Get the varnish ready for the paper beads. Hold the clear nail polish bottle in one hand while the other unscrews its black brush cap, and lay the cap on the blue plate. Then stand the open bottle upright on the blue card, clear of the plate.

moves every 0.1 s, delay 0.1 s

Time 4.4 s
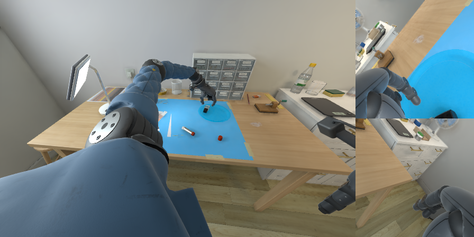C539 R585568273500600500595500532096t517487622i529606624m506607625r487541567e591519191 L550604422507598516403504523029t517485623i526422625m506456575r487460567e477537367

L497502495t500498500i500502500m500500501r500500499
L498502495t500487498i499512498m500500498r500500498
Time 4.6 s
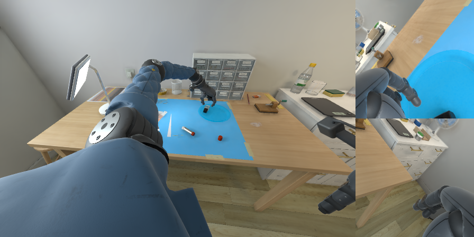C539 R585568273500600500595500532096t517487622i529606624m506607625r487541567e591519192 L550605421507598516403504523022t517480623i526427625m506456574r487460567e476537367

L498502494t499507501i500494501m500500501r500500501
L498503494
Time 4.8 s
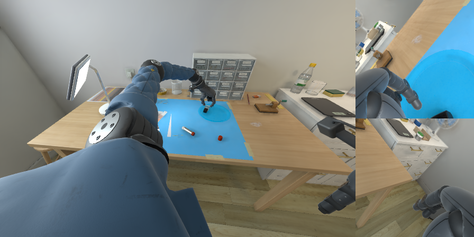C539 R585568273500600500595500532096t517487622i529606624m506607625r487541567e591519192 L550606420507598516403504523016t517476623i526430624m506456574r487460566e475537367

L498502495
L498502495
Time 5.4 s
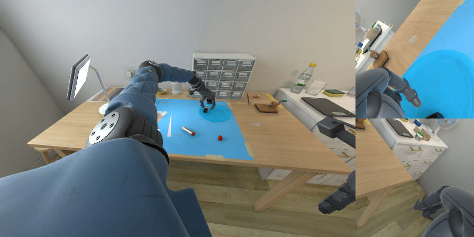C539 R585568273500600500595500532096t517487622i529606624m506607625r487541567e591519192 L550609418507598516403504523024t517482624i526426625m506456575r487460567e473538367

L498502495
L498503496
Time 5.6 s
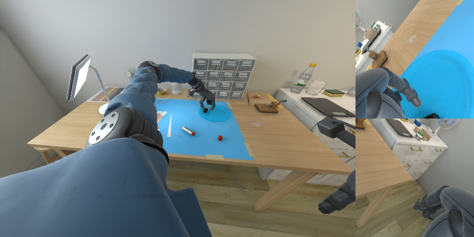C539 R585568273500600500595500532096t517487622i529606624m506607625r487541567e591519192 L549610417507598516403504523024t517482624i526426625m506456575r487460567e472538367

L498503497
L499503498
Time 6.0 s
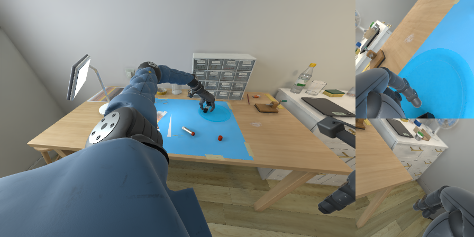C539 R585568273500600500595500532096t517487622i529606624m506607625r487541567e591519192 L549612417507598516403504523024t517482624i526426625m506456575r487460567e472539367

L499502498
L499503498
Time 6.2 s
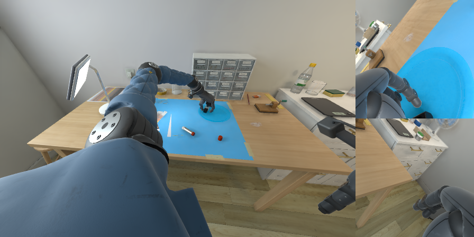C539 R585568273500600500595500532096t517487622i529606624m506607625r487541567e591519192 L549613417507598516403504523024t517482624i526426625m506456575r487460567e472539367

L499503498
L499498498
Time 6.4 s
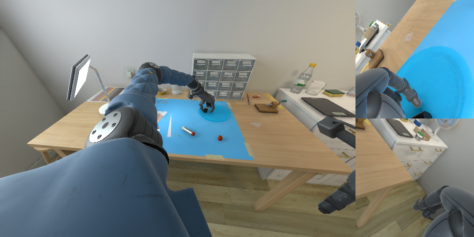C539 R585568273500600500595500532096t517487622i529606624m506607625r487541567e591519192 L549614417508598516403504523024t516482624i526426625m506456575r487460567e473539367

Lt501499500
hold
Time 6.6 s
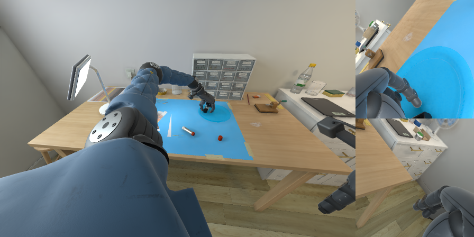C539 R585568273500600500595500532096t517487622i529606624m506607625r487541567e591519192 L549614417507598516403503523025t516482623i526426625m506456575r487460567e473539367

L498498498
hold
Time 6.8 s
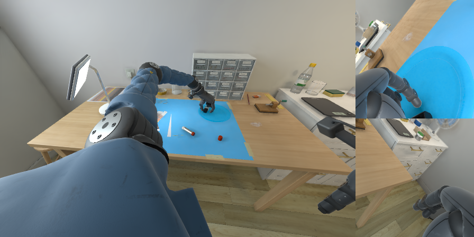C539 R585568273500600500595500532096t517487622i529606624m506607625r487541567e591519192 L549614417507598516403503523024t517482623i526426625m506456575r487460567e473539367

hold
Rt500503501i500498501m500497500 L496497498t500497500i500502500
Rt500508502i499492501m500492500 L493497497t500495500i499505500
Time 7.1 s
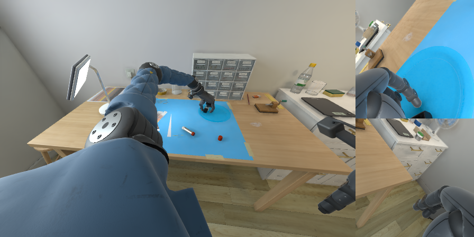C539 R585568273500600500595500532096t517487622i529606624m506607625r487541567e591519192 L549614417507598516403504523024t517482623i526426625m506456575r487460567e473539367

Rt500512502i499489501m500488500
Rt500510501i499488500m500488500 Lt500496500i499505500
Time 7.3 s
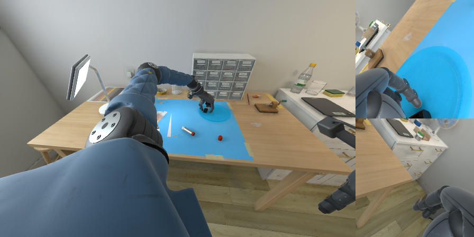C539 R585568273500600500595500532096t517490623i529603624m506604625r487541567e591519192 L548614416507598516403504523021t517479623i526428625m506456575r487460567e471540367

Rt500512500i499489500m500488500 Lt500497500i499505500
Rt500510500i499488500m500488500 Lt500497500i500505500
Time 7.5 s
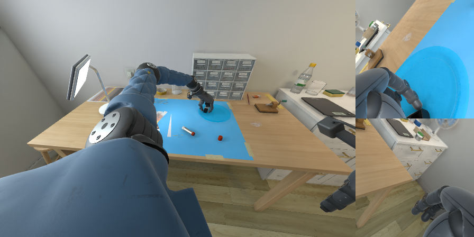C539 R585568273500600500595500532081t517498624i528595625m506596625r487541567e591519192 L548614416507598516403504523017t517477623i526431625m506456575r487460567e471540367

Rt500510500i499495500m500489500 Lt500496500i499505500
Rt500504500i500495500m500495500 Lt500496500i500505500
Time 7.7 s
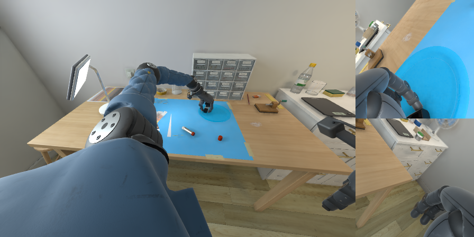C539 R585568273500600500595500532068t517504624i527588625m506589625r487541567e591519192 L548614416507598516403504523014t517475623i525434625m506456575r487460567e471540367

Rt500503500i500497500m500497500 Lt500501500i500501500
R499499499t500503500 Lt501492498i499509497m500500499r500500499
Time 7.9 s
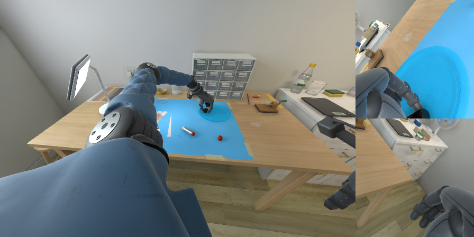C539 R585568273500600500595500532059t517509624i527585625m506583625r487541567e591519192 L548614416507598516403504523012t517474624i525436625m506456575r487460567e471540367

R497500504503499502500 Lt502482495i499517493m500500497r500500497
R495502509506499504500t500505500i500497500m500496500r500500499 L499496498t503475492i498523490
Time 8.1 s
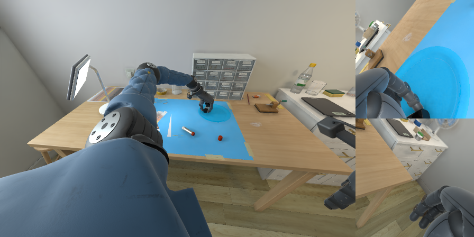C539 R585568273500600500595500532057t517509624i527583625m506583625r487541567e591519192 L548614416507598516403504523012t517475624i525437625m506456575r487460566e471540367

R493504514509499505500t500501500i500499500m500499500r500499500 L499487498i498521491m500500497r500500497
R490506518512498507500t500505500i500497500m500497500 L498477497499499500500t504476492i498522491m500500497r500500497
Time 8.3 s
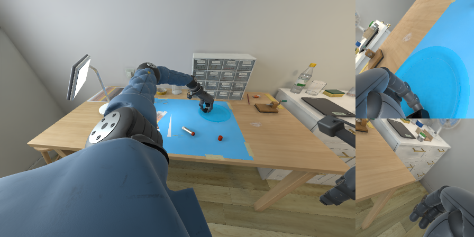C539 R584568275497600504594502533054t517511624i527582625m506582625r487541567e591520192 L548614416507598516403504523009t515473623i525438624m506456572r487460564e471540367

R488507522515497509500t500499500i500501500m500502500 L499468491496496500500m500500497
R487509525516497510500 L500463482492493500500t506477493m500500497r500500497
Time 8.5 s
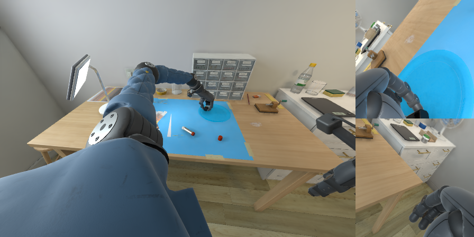C539 R582570280492599512594504535051t517513624i527581625m506581625r487540567e592524192 L548609416507599515403504522008t514472623i525438624m506456571r487460563e469539366

R486510528518497510500m500502500 L500468469485488499500
R485510530519496511500 L500477459479484499500t507477493m500500497r500500497
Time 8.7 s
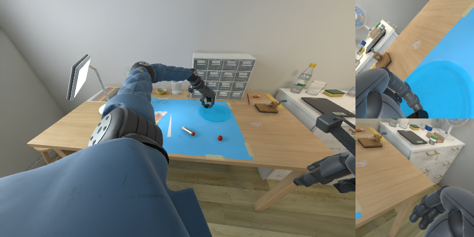C539 R579572286484596523592507537052t517513624i527581625m506581625r487540567e593529192 L548602413507599510402505517008t513472623i525438624m506456569r487460561e465539366

R485510530519496511500 L500482454476482499500
R486511530519497511500 L500483453475481499500
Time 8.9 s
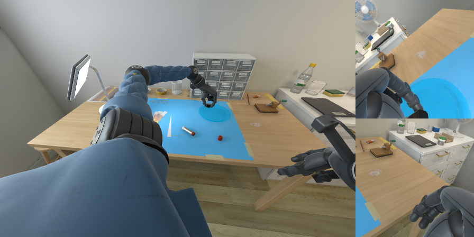C539 R575574293475590536591509541053t517512624i527582625m506582625r487540567e594535193 L548597404508600495400508504008t514472623i525438624m506456568r487460560e459543365

R486512530519497512500 L500483453475481499500t507477493m500500497r500499498
R485512530519496512500 L500483454475481499500e481521491
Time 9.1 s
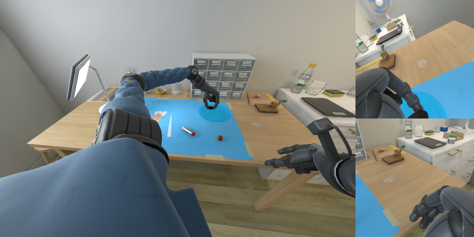C539 R572577301467582547589510545053t517512624i527582625m506582625r487540567e594543194 L549594393511597479401508488008t514472623i525438624m506456566r487460558e454550363

R485511530518496511500 L500484454475481499500
R485511530518497511500 L499485453475481499500t508477492m500499499r500498499
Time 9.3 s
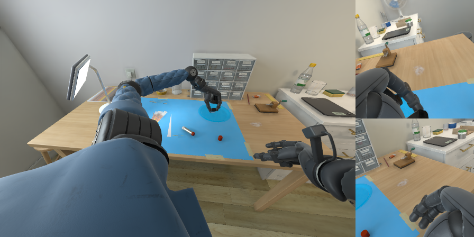C539 R568579308458571556586512549053t517512624i527582625m506582625r487540567e593551195 L549590383516592463404506473008t514472623i525438624m506456564r487459557e449556361

R486511529518497510500 L499484453475481499500
R487511526517497509500 L500485454476482499500
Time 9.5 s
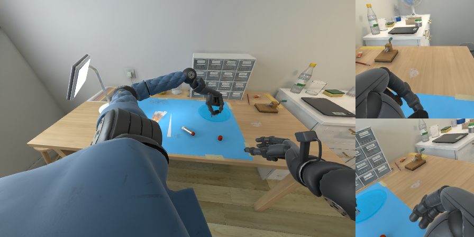C539 R565581315451559564584513553053t517512624i527582625m506582625r487540567e591560197 L549587372523583450409500459009t514472623i525438624m506456564r487458557e445561358

R488509523515498508500 L500485456477483499500
R490508521513499508500e485523511 L499487459479484499500e486509489
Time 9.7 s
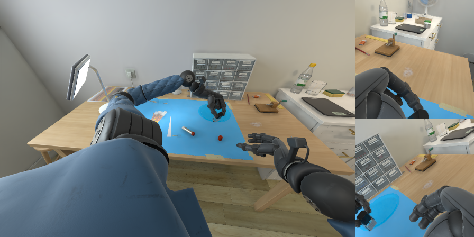C539 R562583321445547569581512557053t517512624i527582625m506582625r487540567e588568199 L550583362531573439416492447009t516472623i525438624m506455563r486457556e441565355

R492507517510499507500e488513511 L499489465482486499500
R492505514508498505500e488513510 L500491471485489499500
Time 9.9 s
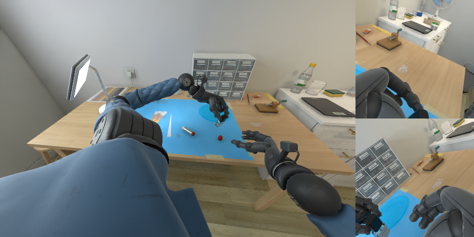C539 R560585327442537573580511559053t517512624i527582625m506582625r487540567e584574202 L550580353540563433423484439009t516472623i525438625m506455563r486457556e438567353

R494504511507499504500e489513508 L500492478488492499500
R496502508506499503500e491511506 L499494484491494500500
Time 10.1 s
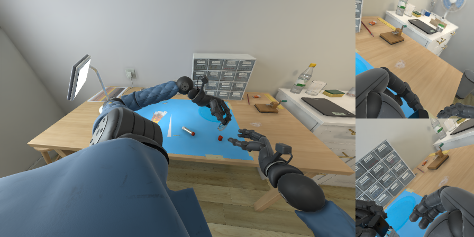C539 R558586330439530573579511561053t517512624i527582625m506582625r487540567e582577204 L551579346547554430428477434009t516472623i525438625m506455563r486457556e436569351

R497500503e494506504 L499496491
Re498502502
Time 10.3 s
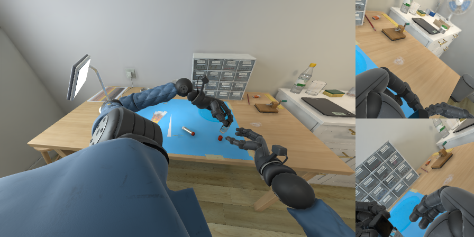C539 R557587332438525574578510562053t517512624i527582625m506582625r487540567e580579205 L551577343550549429431473433009t516472623i525438625m506455563r486457556e435570350

hold
hold
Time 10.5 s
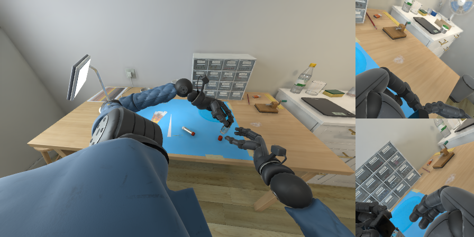C539 R557587333437524574578510562053t517512624i527582625m506582625r487540567e579580205 L551577342550549429432472433009t516472623i525438625m506455563r486457556e435570350

hold
hold
L499497498
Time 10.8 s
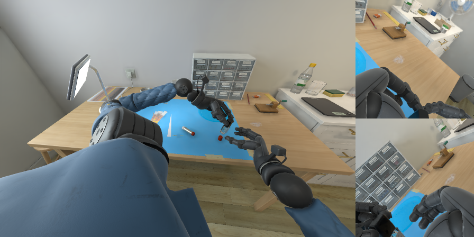C539 R557587332438524574578510562053t517512624i527582625m506582625r487540567e579580205 L551577342550549429432472433009t516472623i525438625m506455563r486457556e435570350

R499497498 L499497497
L499497498
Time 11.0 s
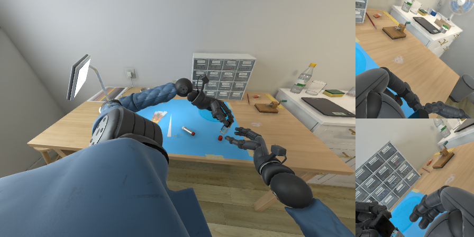C539 R557587332438524574578510562053t517512624i527582625m506582625r487540567e579580205 L551577342550549429431472433009t516472623i525438625m506455563r486457556e435570350

hold
L499498499
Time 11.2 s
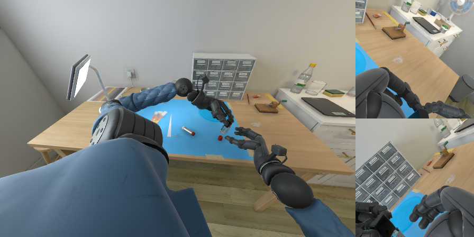C539 R557587332438524574578510562053t517512624i527582625m506582625r487540567e580580205 L551576342550549429431472433009t516472623i525438625m506455563r486457556e435570350

hold
R498497501499500498500t500504500i500496500m500495500
R494494505495500494500t500505500i500495500
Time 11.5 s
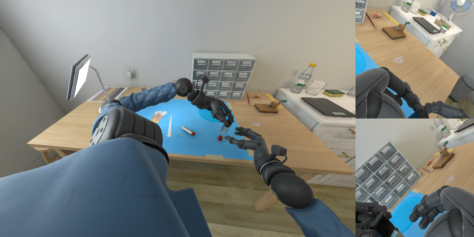C539 R557587332438524574578510562053t517512624i527582625m506582625r487540567e580580205 L551576342550549429431472433009t516472623i525438625m506455563r486457556e435570350

R490492509492499491500m500495500
R489492512492499492500t500504500i500495500m500495500
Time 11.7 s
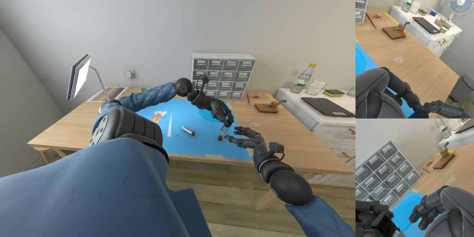C539 R556586334439529573578509562048t517514624i526579625m506579625r487540567e580577207 L551576342550549429432472433009t516472623i525438625m506455563r486457556e434570350

R490494511495499494500t500504500i500495500m500495500
R491496509498500497500t500504500i500495500m500495500
